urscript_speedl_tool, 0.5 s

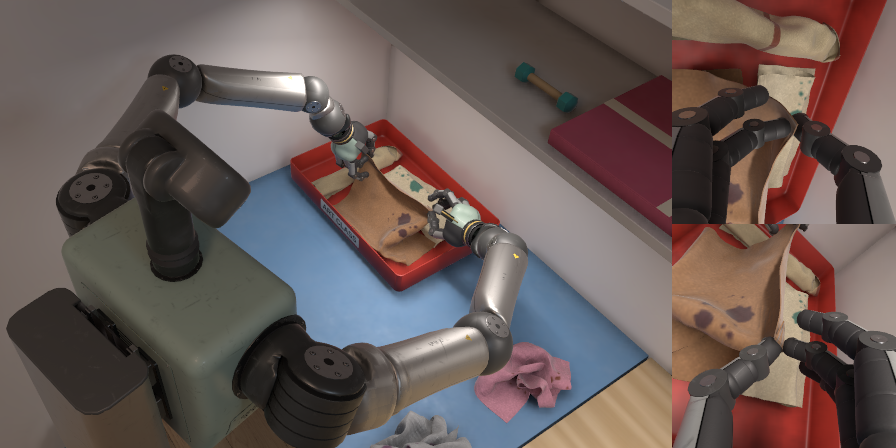R 230 1231 1206, -41 41 82, 49 -66 57, 0, tips 0 -11 146, 23 19 146, 0 6 145, -23 20 146. L 77 1224 1376, 39 84 39, 59 -55 59, 0, tips 0 13 146, 23 -21 147, 0 -2 139, -23 -32 147. Base. Camera 1349, 0 73 69, 100 -1 0

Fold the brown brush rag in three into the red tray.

speedl(in_tool([0.013, -0.002, -0.004, -0.03, 0.00, 0.06]), a=5) # right
rq_move(255) # right
set_thumb([0.000, 0.000, 0.000]) # right
set_index([0.000, 0.000, 0.000]) # right
set_middle([0.000, 0.000, 0.000]) # right
set_ring([0.000, 0.000, 0.000]) # right
speedl(in_tool([0.000, -0.002, -0.012, 0.01, 0.01, 0.01]), a=5) # left
rq_move(255) # left
set_thumb([0.000, 0.000, 0.000]) # left
set_index([0.000, 0.000, 0.000]) # left
set_middle([0.000, 0.000, 0.000]) # left
set_ring([0.000, 0.000, 0.000]) # left
set_base([0.000, 0.000, 0.000])
